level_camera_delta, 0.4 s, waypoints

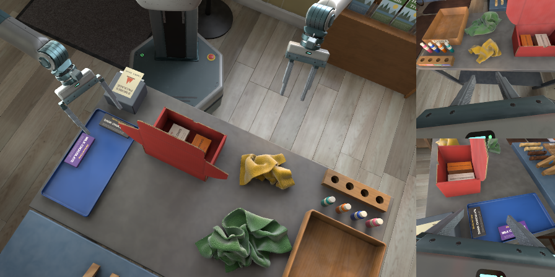R -316 1110 489, 44 78 -45, -72 0 -70, 128. L 337 1038 561, -17 77 -62, -96 0 27, 60. Base. Camera 1224, 4 93 35, 100 -5 0

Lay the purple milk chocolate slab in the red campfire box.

R389535425500458500500 L500500499 B500500500
